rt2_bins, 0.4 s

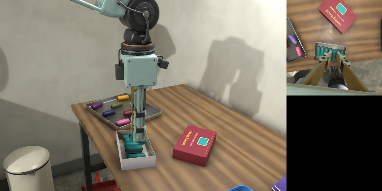R 1048 -81 90, 1 0 -100, -29 -96 0, 21. Base. Camera 747 -680 484, 43 82 -38, 89 -46 1

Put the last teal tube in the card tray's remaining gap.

0 128 128 102 128 128 126 228 128 128 128
